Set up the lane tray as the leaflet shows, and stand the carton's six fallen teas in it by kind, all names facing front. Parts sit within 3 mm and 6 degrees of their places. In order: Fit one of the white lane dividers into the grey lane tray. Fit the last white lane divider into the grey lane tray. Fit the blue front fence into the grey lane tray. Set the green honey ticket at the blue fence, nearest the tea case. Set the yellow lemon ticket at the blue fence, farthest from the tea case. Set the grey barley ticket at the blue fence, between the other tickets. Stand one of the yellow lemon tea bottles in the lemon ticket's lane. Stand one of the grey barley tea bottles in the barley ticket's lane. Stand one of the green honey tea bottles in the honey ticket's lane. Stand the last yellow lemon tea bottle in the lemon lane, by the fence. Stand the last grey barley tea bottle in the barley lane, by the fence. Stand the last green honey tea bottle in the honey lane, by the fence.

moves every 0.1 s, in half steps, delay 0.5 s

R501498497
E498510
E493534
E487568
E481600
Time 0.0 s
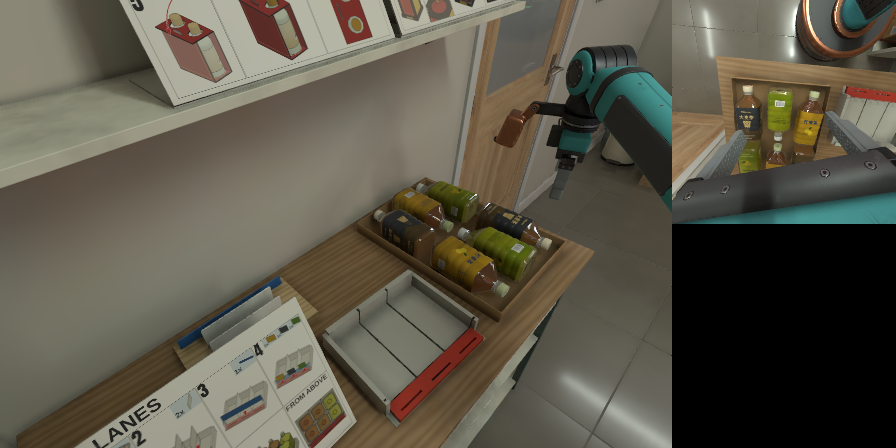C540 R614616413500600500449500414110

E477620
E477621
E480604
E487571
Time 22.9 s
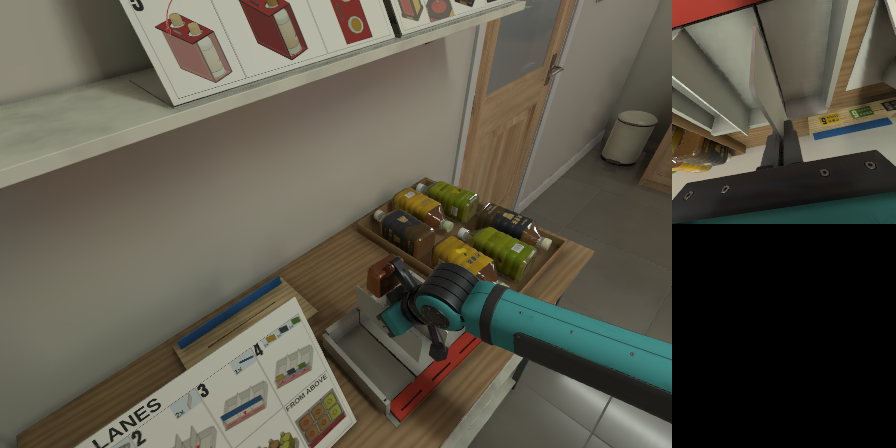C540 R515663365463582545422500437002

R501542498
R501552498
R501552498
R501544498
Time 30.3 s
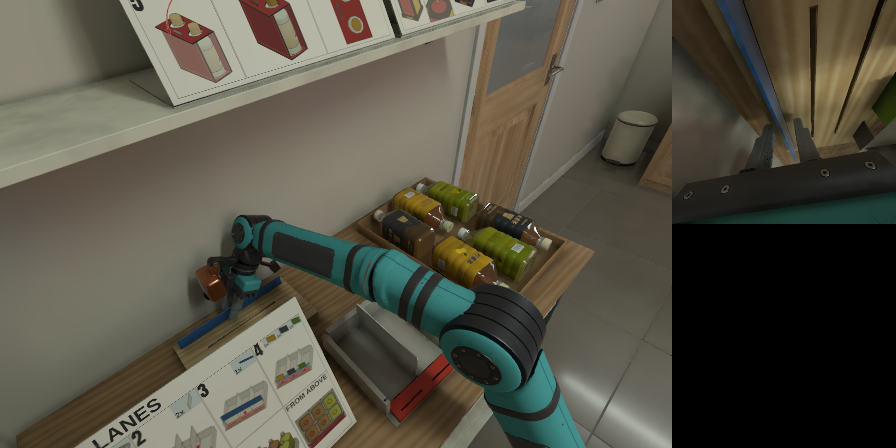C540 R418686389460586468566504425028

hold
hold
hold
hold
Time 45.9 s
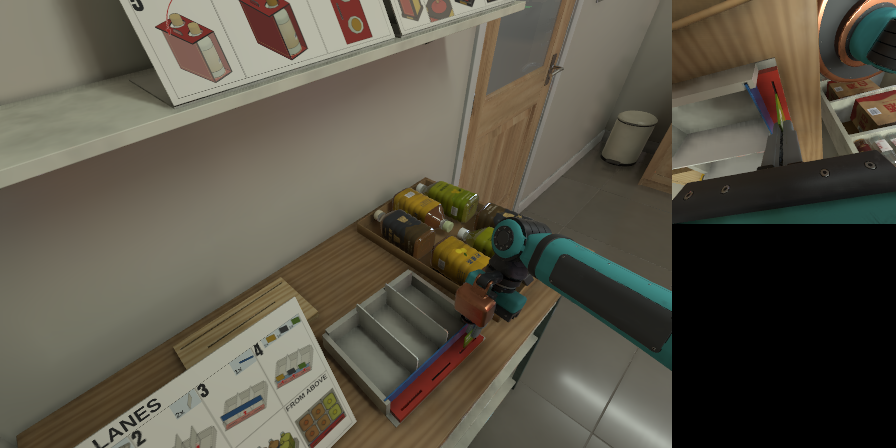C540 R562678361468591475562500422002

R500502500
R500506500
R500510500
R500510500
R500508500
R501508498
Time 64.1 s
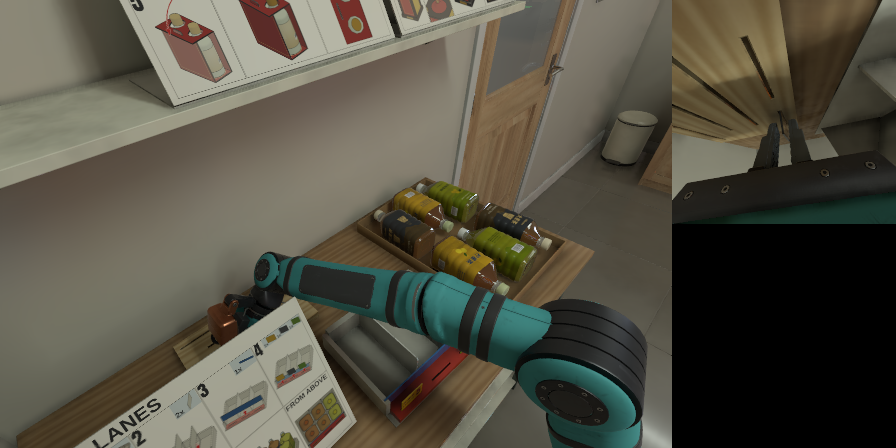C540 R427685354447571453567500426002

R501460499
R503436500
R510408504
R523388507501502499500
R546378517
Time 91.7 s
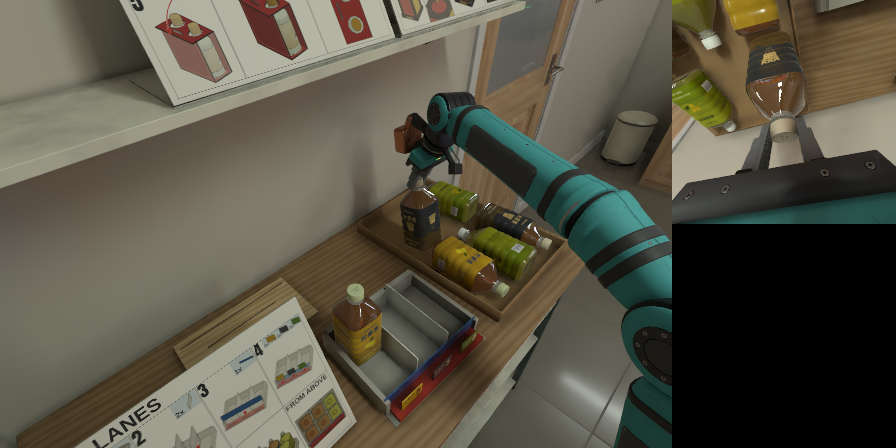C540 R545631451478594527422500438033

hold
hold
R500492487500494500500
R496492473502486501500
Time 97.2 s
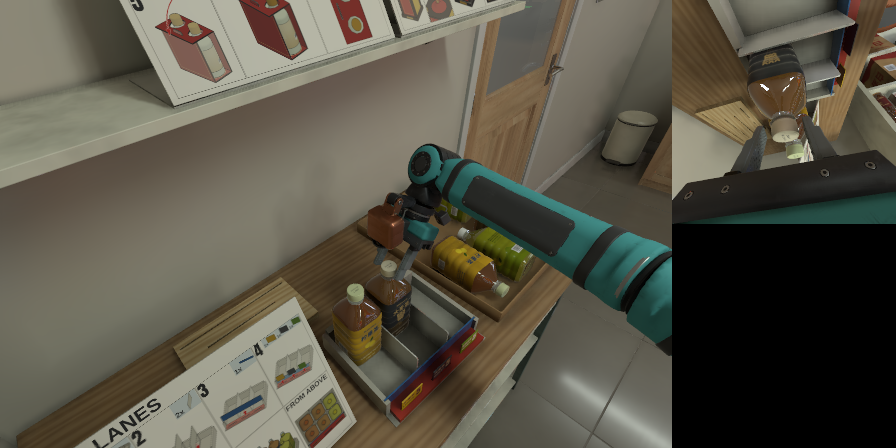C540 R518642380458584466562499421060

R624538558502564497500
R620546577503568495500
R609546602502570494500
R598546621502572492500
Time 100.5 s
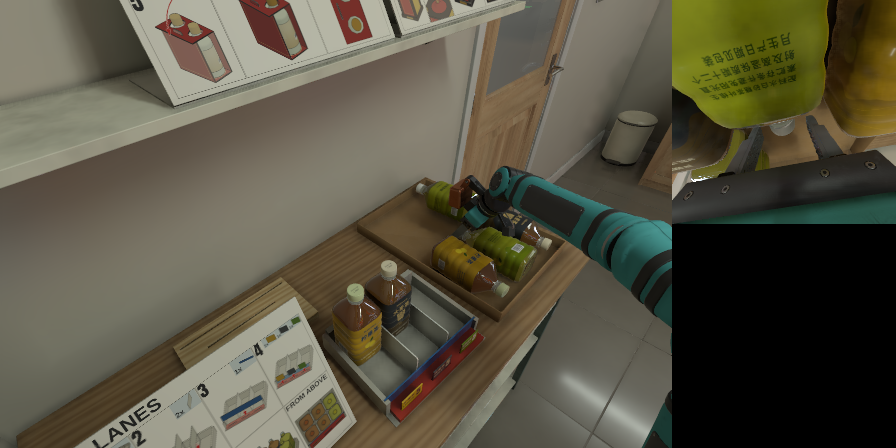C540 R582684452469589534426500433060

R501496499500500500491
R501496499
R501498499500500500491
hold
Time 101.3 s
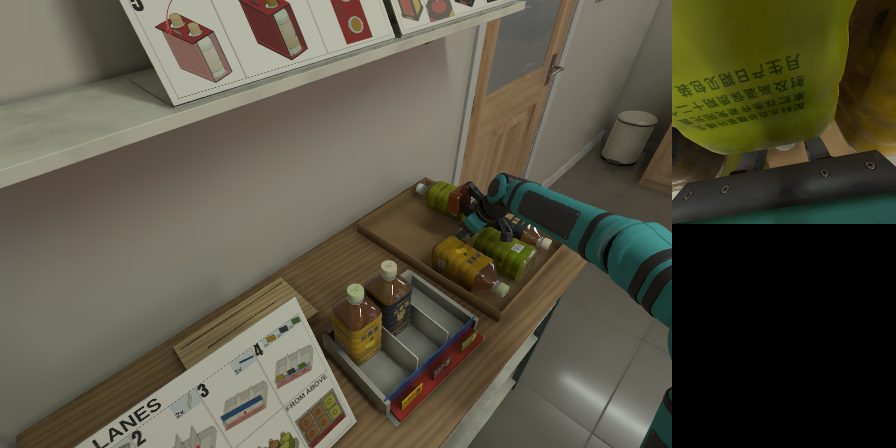C540 R582687452470589534426500433034

R500490497
R500482497
R500464497
R503444497
R504422496
R505408494
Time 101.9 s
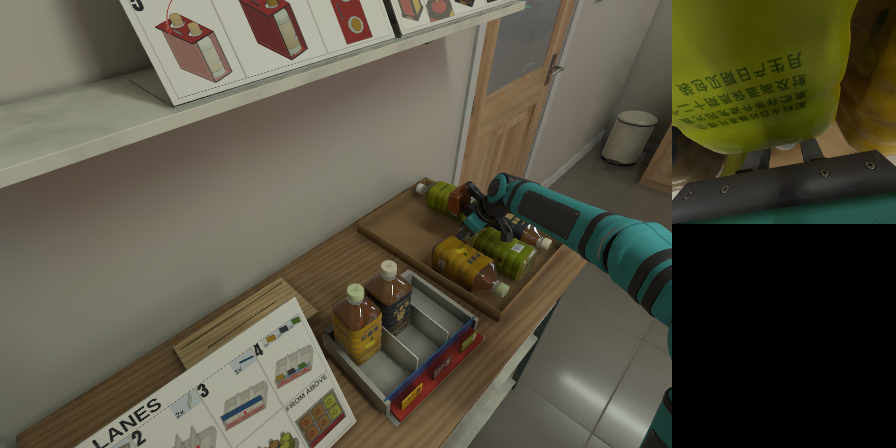C540 R582687452470589533426500433033

R508392488497500497500
R513384482
R521382474496500496500
R531388463496500496500
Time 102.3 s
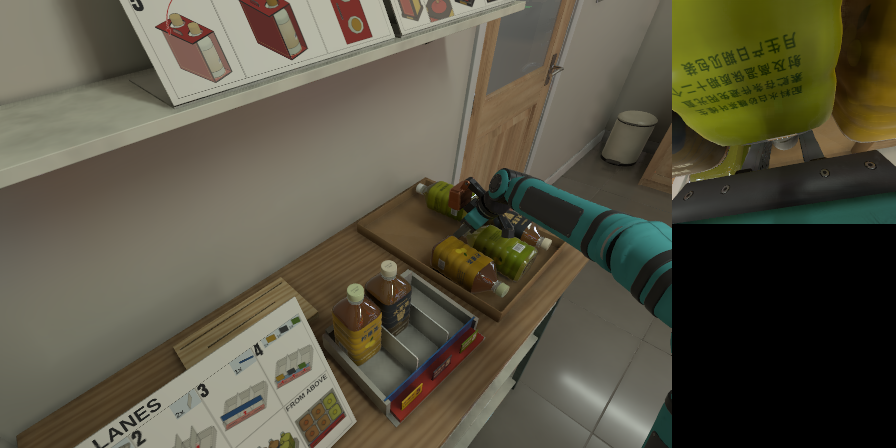C540 R582679452469589534426500433033

R543400450494500495500
R555414437493500493500
R566432428493500493500
R571452419493500493500
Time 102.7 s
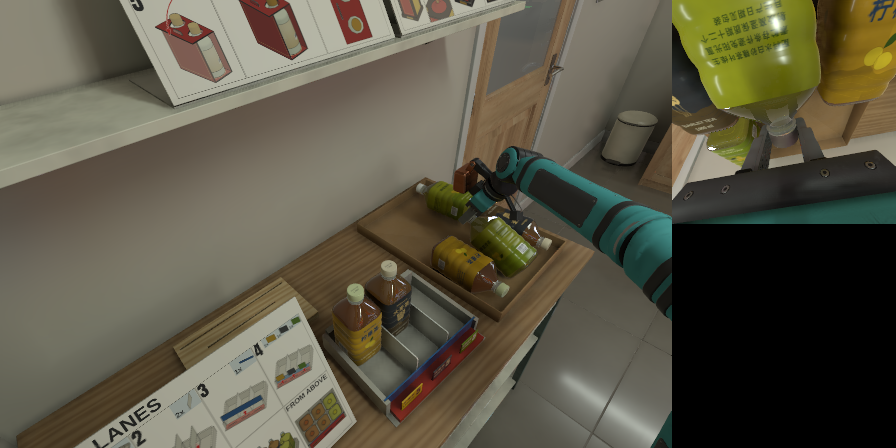C540 R583664450470590533426500433033

R573470418493500493500
R569484422493500493500
R557488435493500493500
R545482449
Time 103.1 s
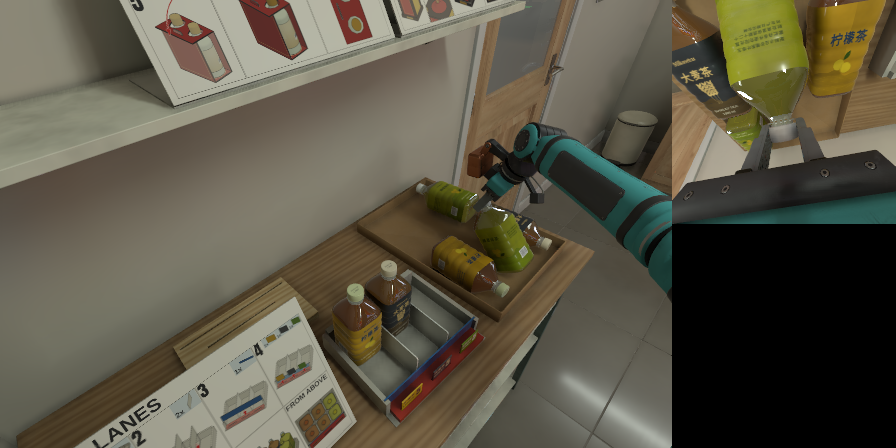C540 R591650442472591530426500432033

R531454463494500495500
R519420477
R511382485
R505370491
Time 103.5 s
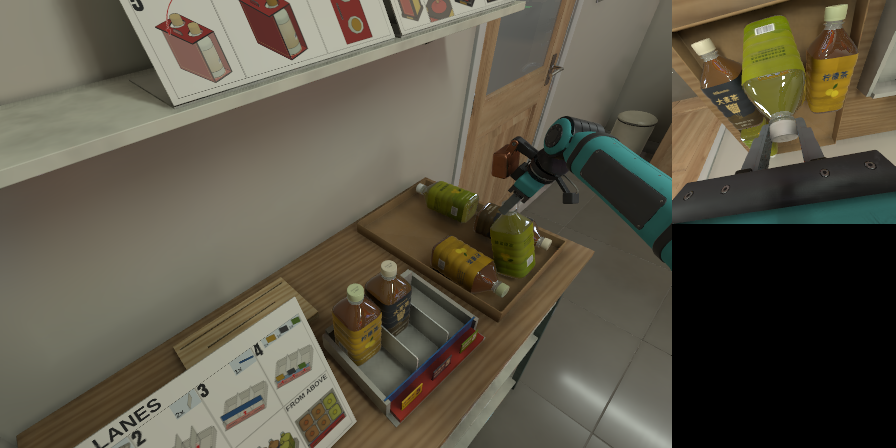C540 R602646430475593528426500432033

R503384494
R501412496
R501446496
hold
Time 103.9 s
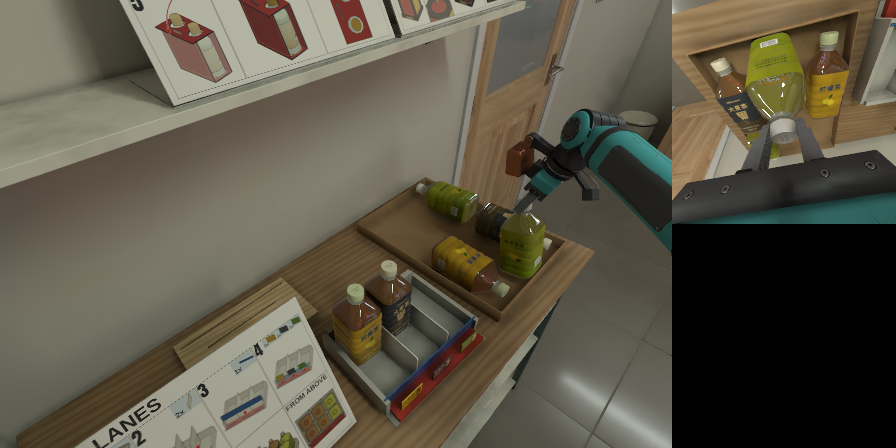C540 R606637425477594525426500432033

hold
hold
hold
R495492493500506500500
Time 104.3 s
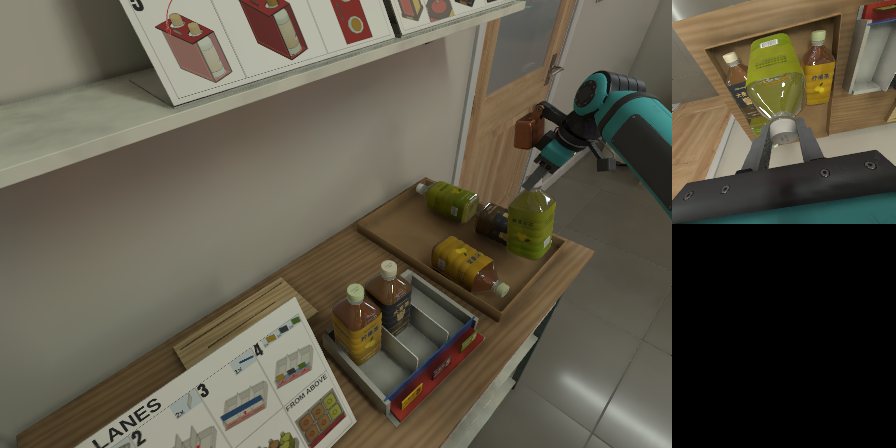C540 R606622425477594525426500432033

R485492489500514500500
R466492480501528501500
R451490474504540501500
R438492466506552502500
R429492462508558503500
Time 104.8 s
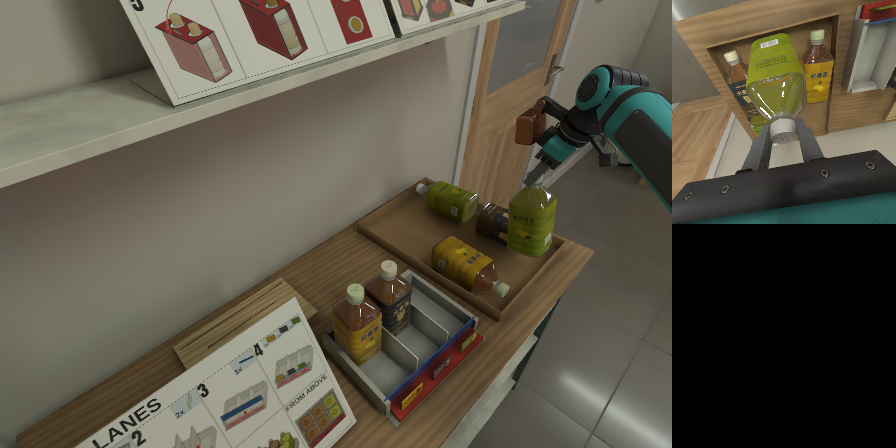C540 R606621425477594525426500432033

R424492459508562502500
R423492458509564504500
R424492458509564504500
R424492458510564503500
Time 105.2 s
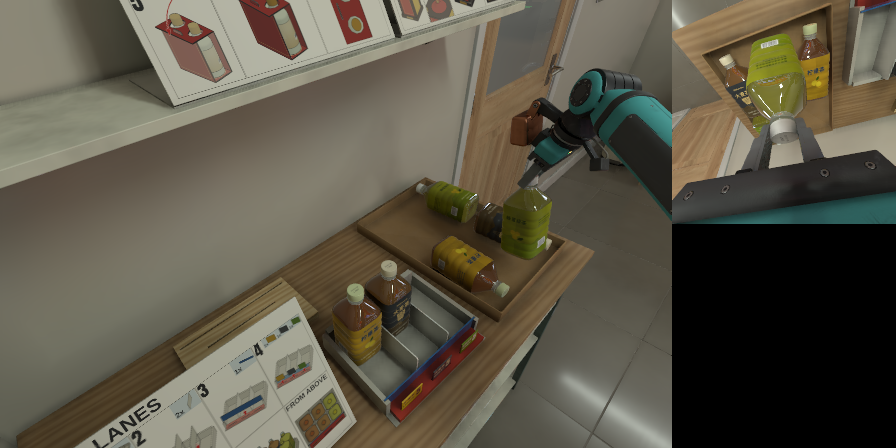C540 R600622423481593530416500445033

R425492456508564501500
R424492457508566501500
R424492454508566500500
R423492455508566499500
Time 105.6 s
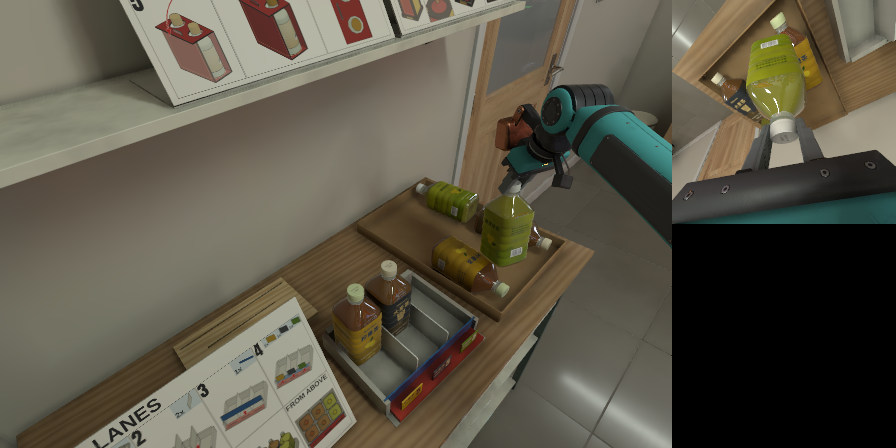C540 R588622417492592539403501478033

R424492454508564498500
R424492453508564498500
R425494452509564494500
R425494453506564495500
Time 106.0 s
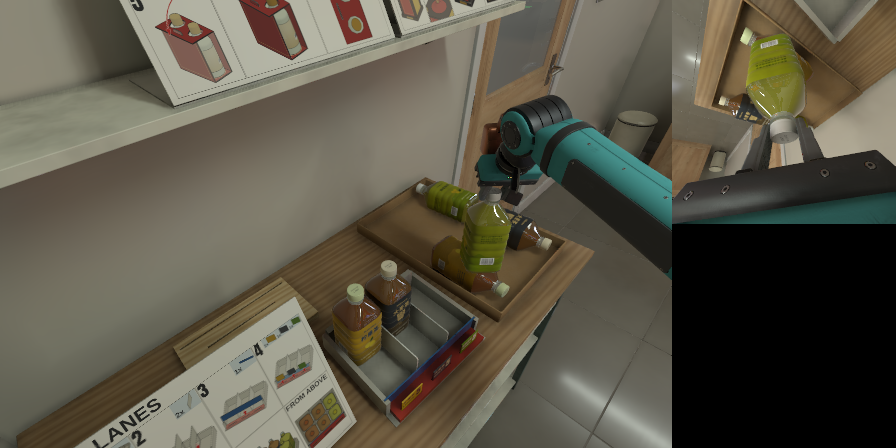C540 R576622411507589544401501514033

R423496456506558494500
R423496461505548496500
R425500467503534497500
R432500475501520499500
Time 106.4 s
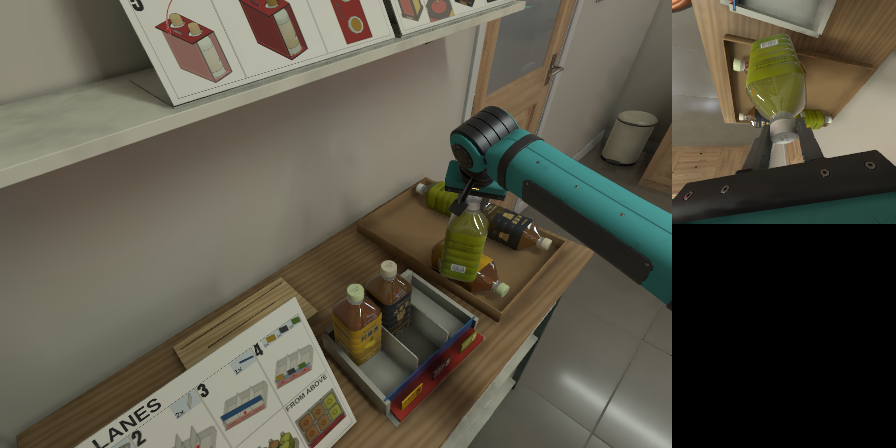C540 R562622403526587542415500553033

R447500482
R463498488500504500500
R479496493
R491494495
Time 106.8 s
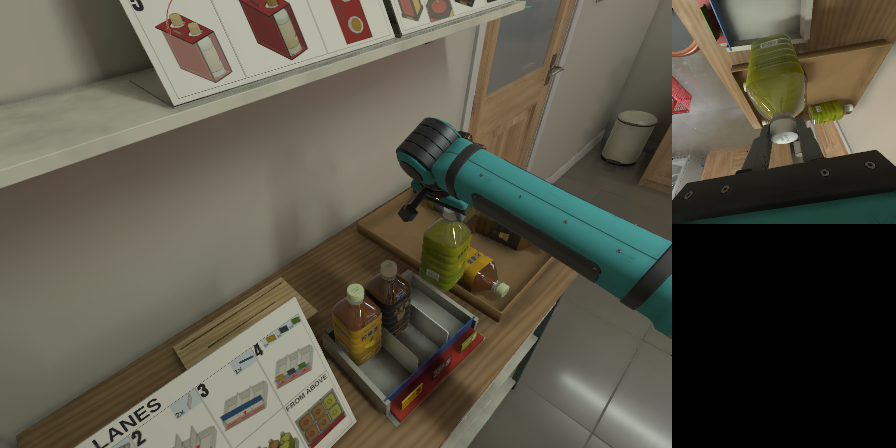C540 R551622397539585536432500573033

hold
hold
hold
R497492497
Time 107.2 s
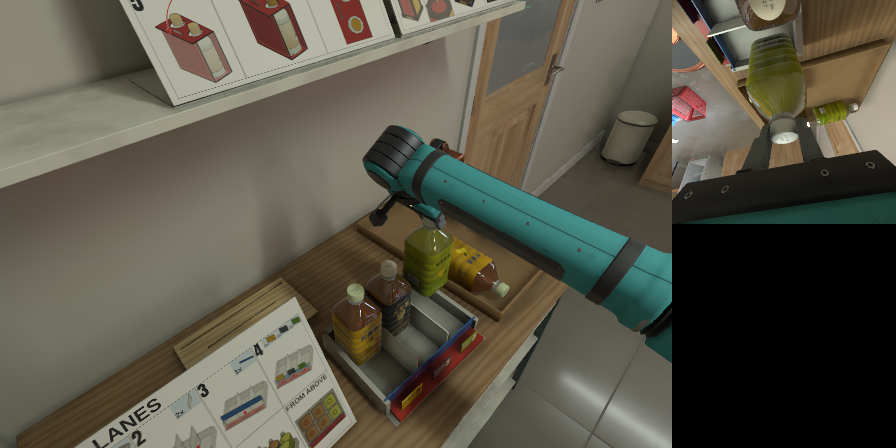C540 R542623395541585534437500578033

R494494498
R489500501
R485506503
R485520503
R489534501
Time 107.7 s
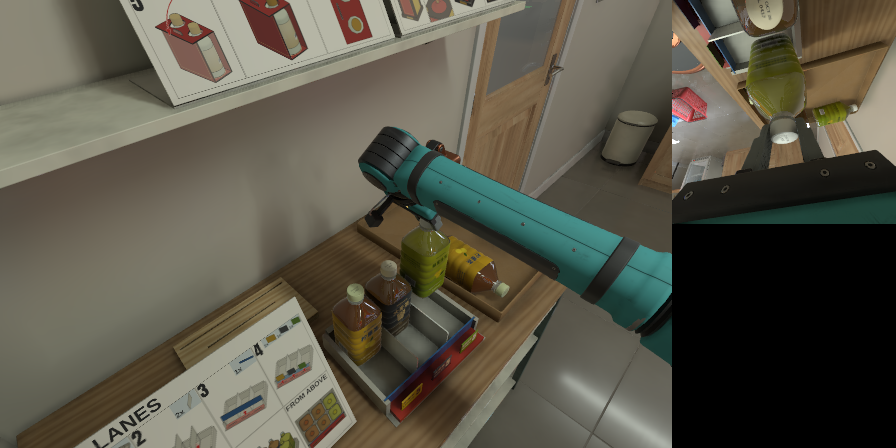C540 R541624395541585533437500578033

R494552498
R497562497
R498566496
R500560497
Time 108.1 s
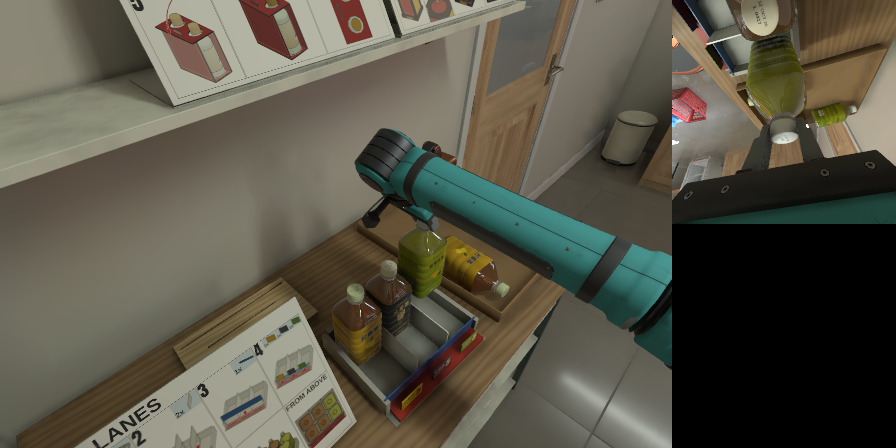C540 R539626396541585533437500578033

R501546496
R501532496
R501518496
R500512497500500500515
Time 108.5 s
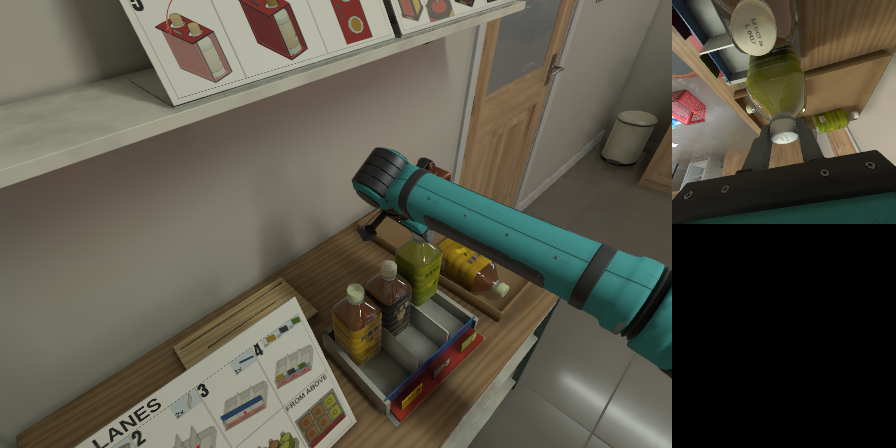C540 R538636396541585533437500578033

hold
R500504497
hold
hold
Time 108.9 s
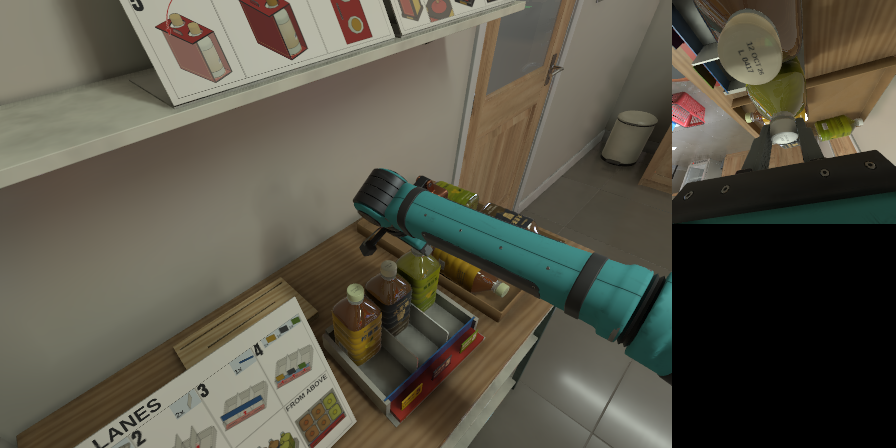C540 R539644396541585533437500578033

hold
R501498498
hold
hold
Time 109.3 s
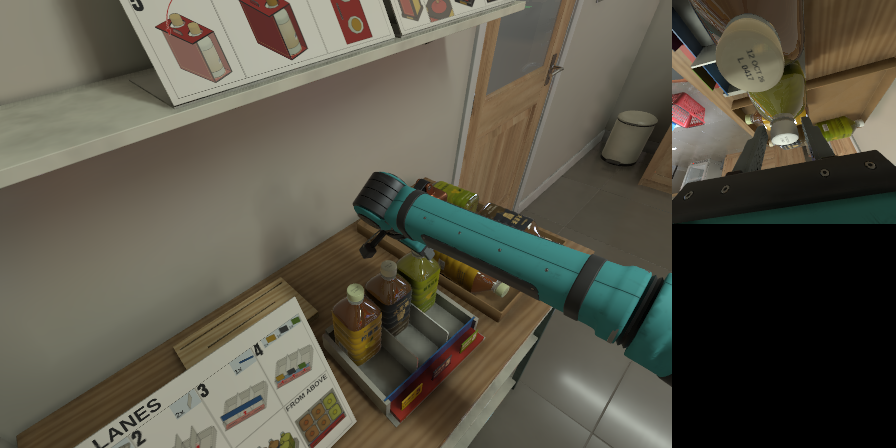C540 R538645396541585533437500578048

R501498498500500500491
hold
R501498498500500500491
hold
R501498498501500498491
hold
R501496498
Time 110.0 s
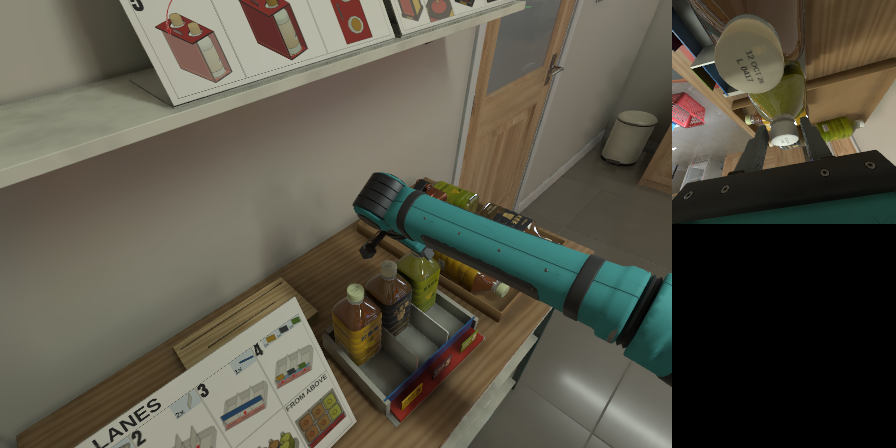C540 R538645396541585533437500578039

R501492498
R501488498
R501480498
R503476497
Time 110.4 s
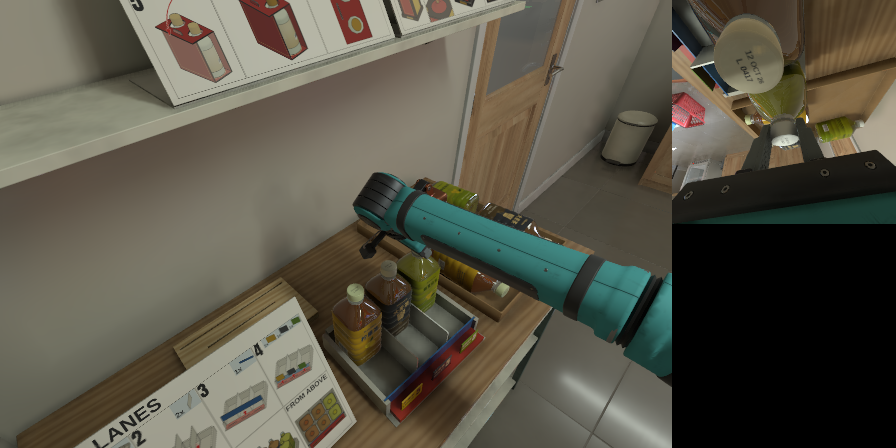C540 R538645396542585533437500578033

R501474496
R501478496
R498478496
hold
hold
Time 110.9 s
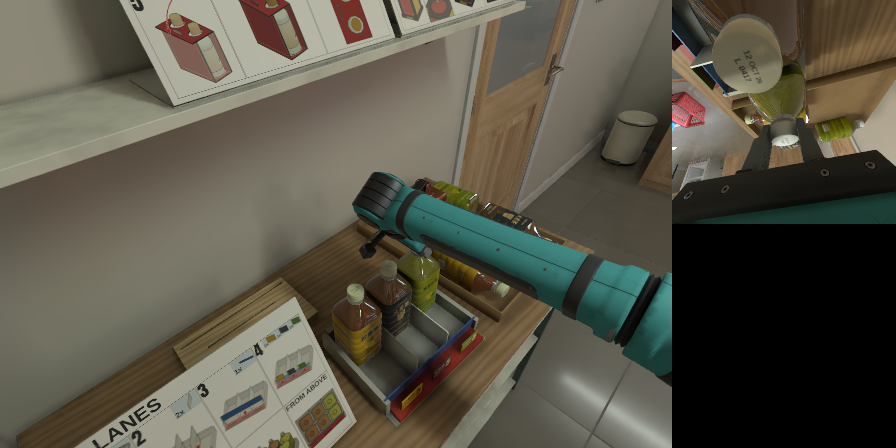C540 R538644396542585533437501578033

hold
hold
R501494496
R499496494
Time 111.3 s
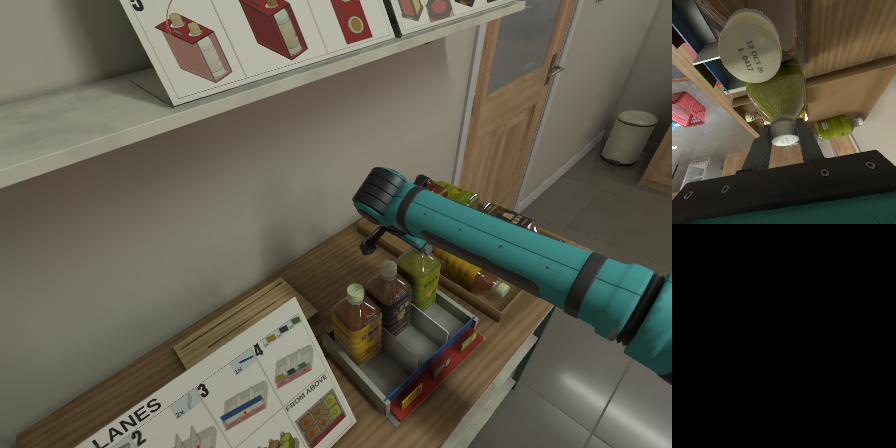C540 R538642396542585533437500578033

R499500494
R497504495
R497508495
R497510495
R498508496
R500508497500500500515
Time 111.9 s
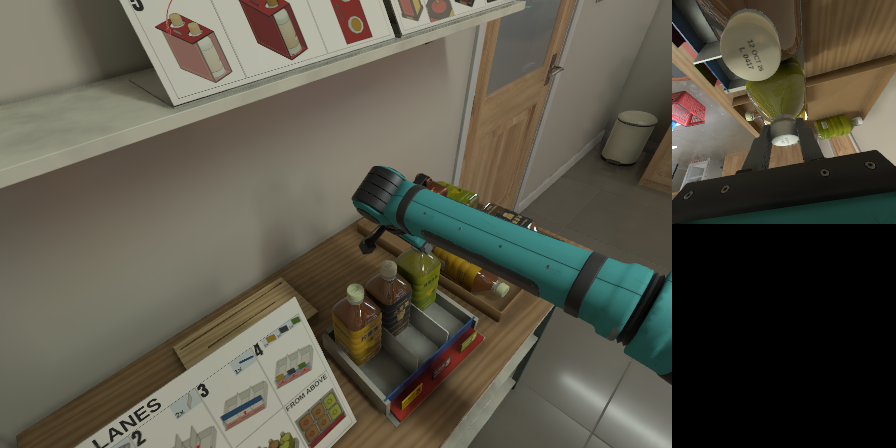C540 R538642396542584533437500578033

hold
hold
hold
hold
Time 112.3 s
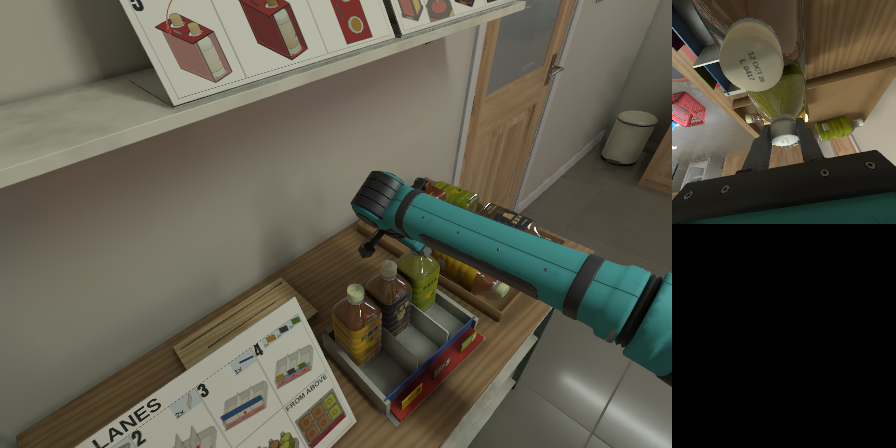C540 R538644396542584533437500578033

R501500498
hold
hold
hold
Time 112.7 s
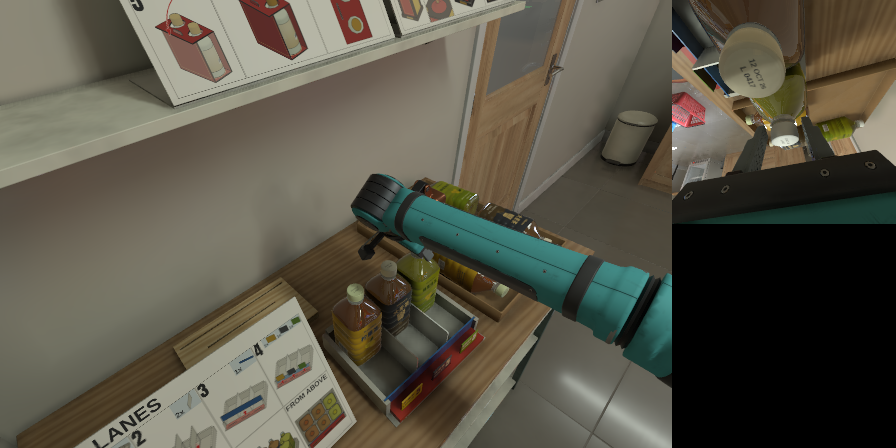C540 R538645395542584533437501578048

R499490494500500500503
R496478492500500500512
R497460495502496501500
R500448503502490501500
R518454525500472500500
R539474546500456500500
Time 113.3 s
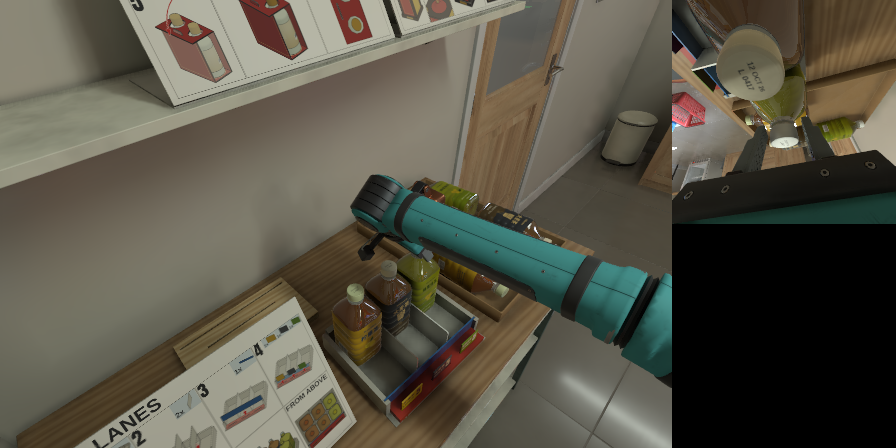C540 R538645395542584533437501578051

R564510563500436500500
R584538569501422501500
R600558551503412500500
R610566525503408501500
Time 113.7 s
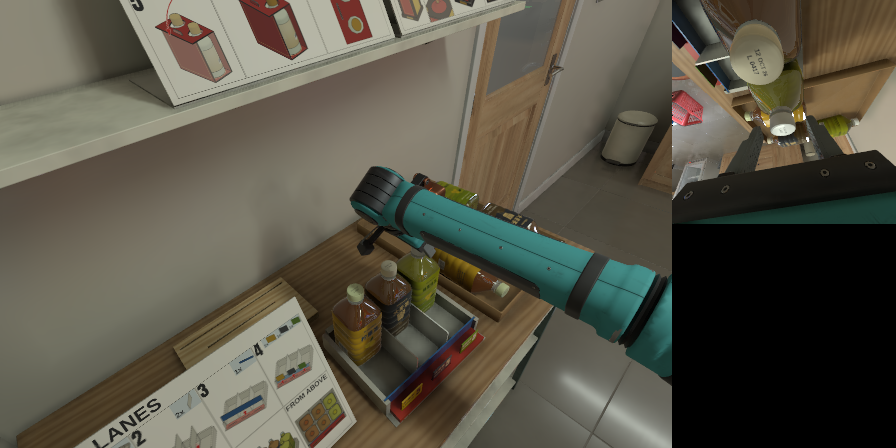C540 R537639396540584536433500574060

R611564496504412500500
R609560480504418501500
R604556470504424501500
R600552467502428500500
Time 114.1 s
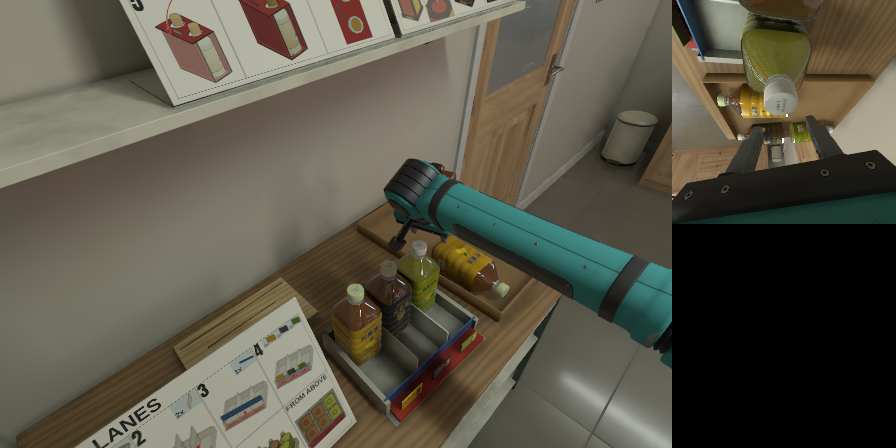C540 R549643407523585547410501543060

R595550468502432500500
R591550468502434500500
R592550469502434500500
R584544470502440501500
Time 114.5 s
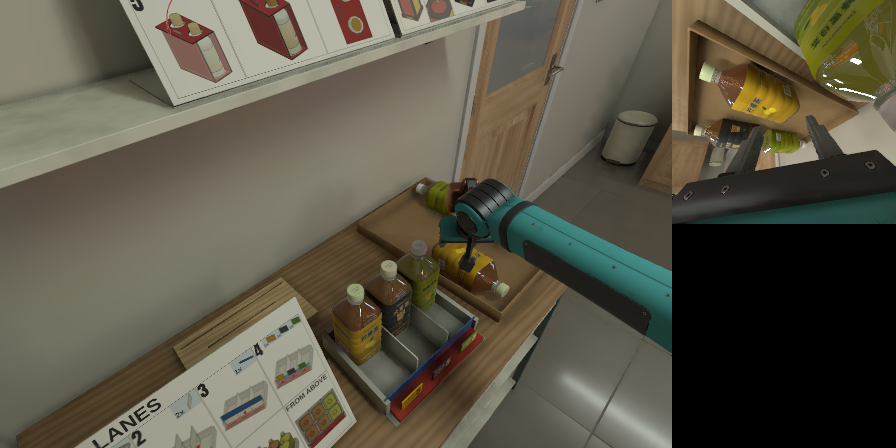C540 R567654406498585553400500496060

R569534474502452501500
R546524482500466500500
R525512490
hold
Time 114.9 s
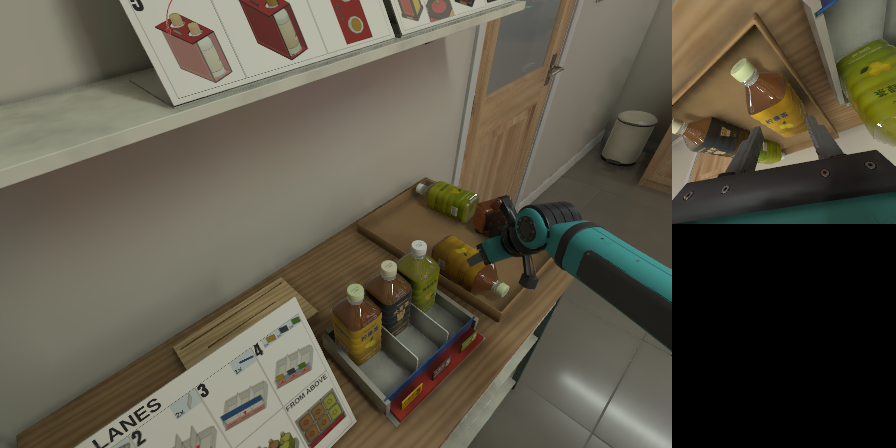C540 R582662401478584549409500459060

R505500496
hold
hold
R501498498
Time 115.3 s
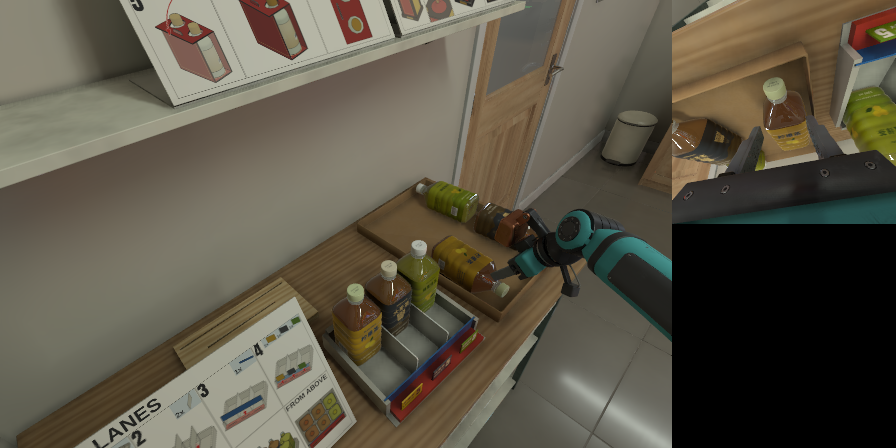C540 R591667397467584543420500440060

hold
hold
R503500500
hold
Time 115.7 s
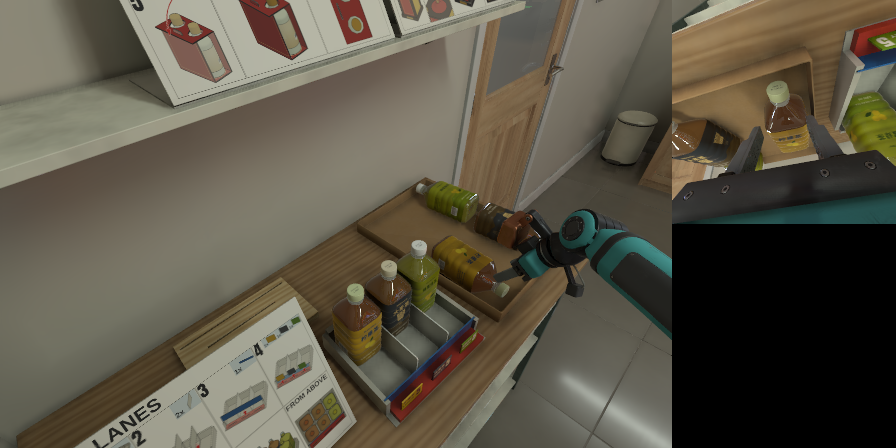C540 R591667397467584543421500439060

hold
R501498498
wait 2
R501506498
R501520498
R501542498
R501560498
R501574498
R501578498
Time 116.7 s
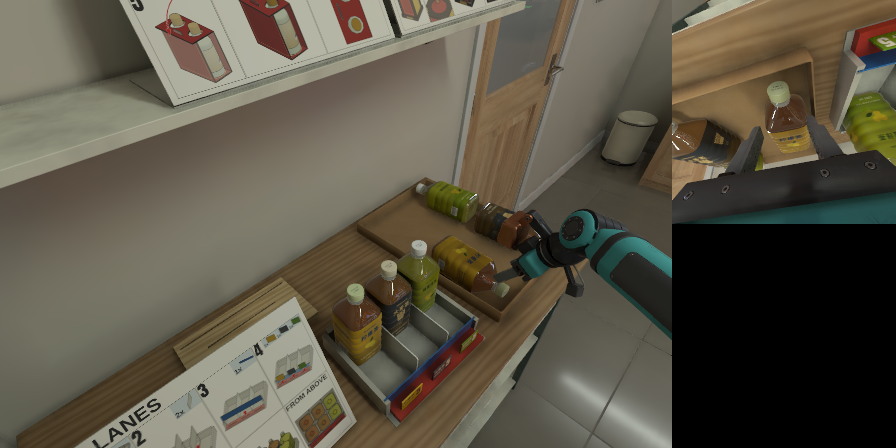C540 R591668397467584543421500439060

R501564498
R501546498
R500526497
hold
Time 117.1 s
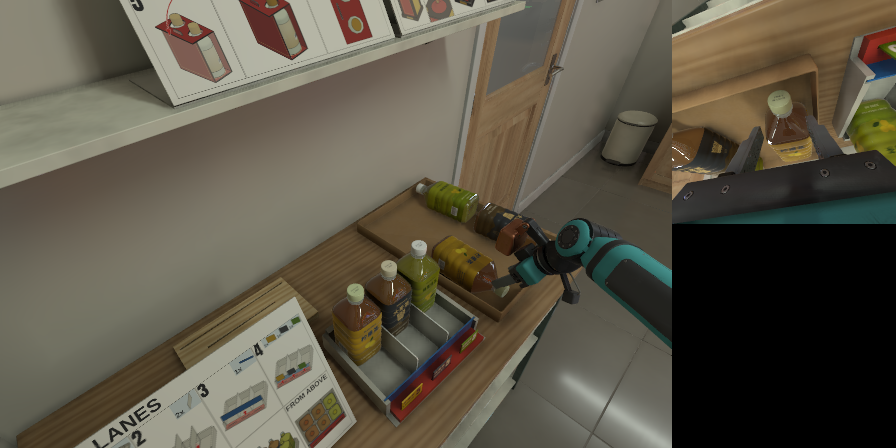C540 R591676397467584543421500439060

hold
R501498498500500500491
hold
hold
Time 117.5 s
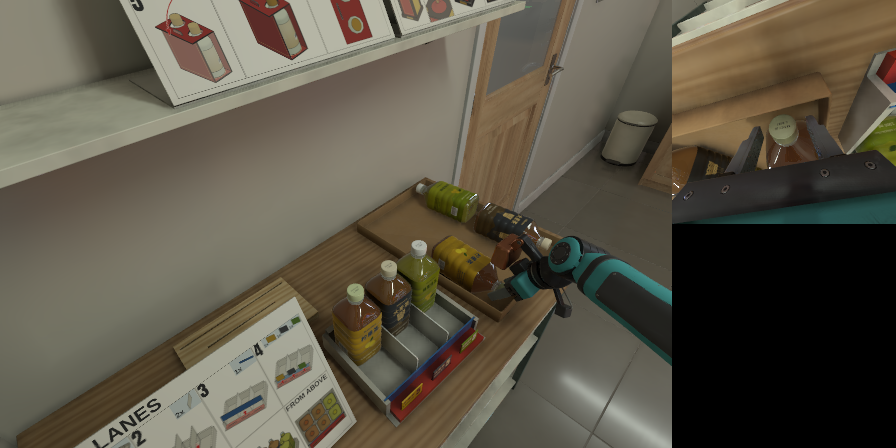C540 R591686397467584543421500439060

R501498498500500500491
hold
R501498498500500500491
hold
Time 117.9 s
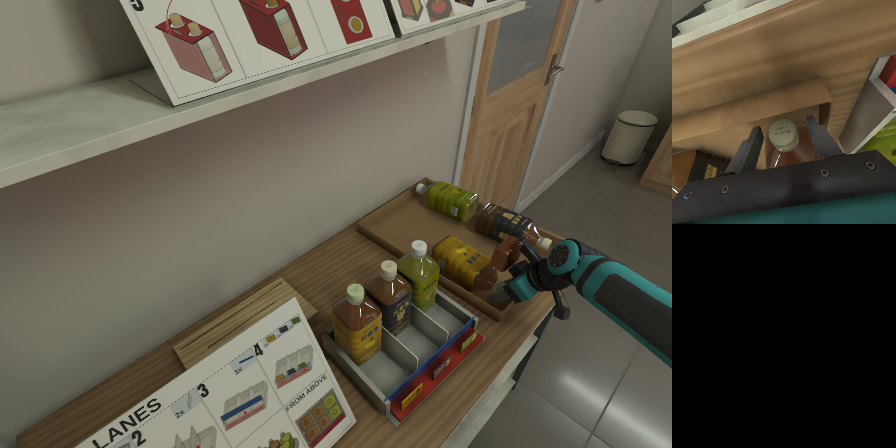C540 R591686397467584543421500439051

R501498498500500500491
hold
hold
hold
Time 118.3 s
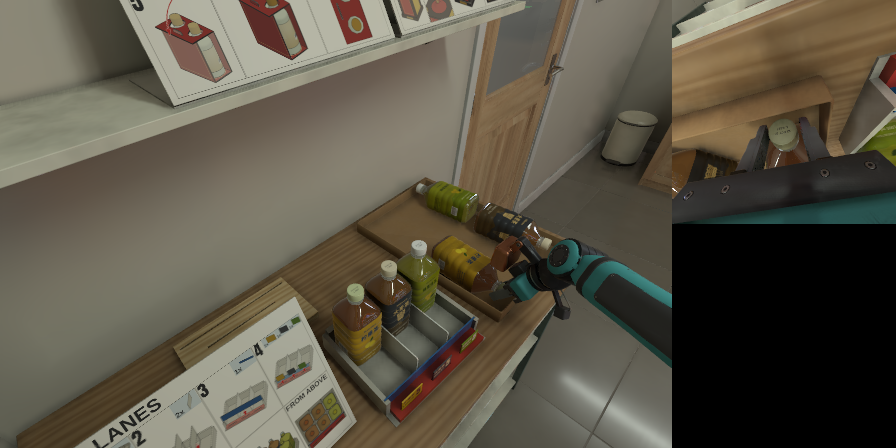C540 R591686397467584543421500439034

hold
R500492500
R500484500
R498466503
R495450506
R491428511
R488416516
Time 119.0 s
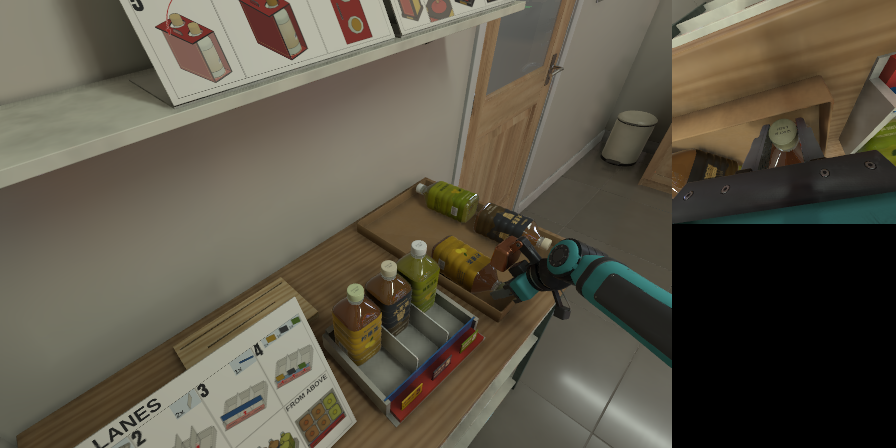C540 R591686397467584543421500439033

R482402524506500502500
R476392532
R468392541505500504500
R461396548505500504500
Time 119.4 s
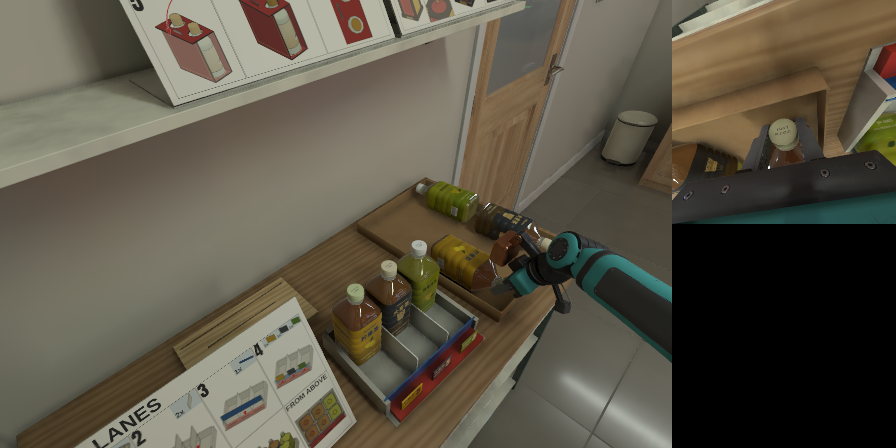C540 R590680399468585542421500439034

R455406559506500505500
R447416565
R443430574508500506500
R436442580
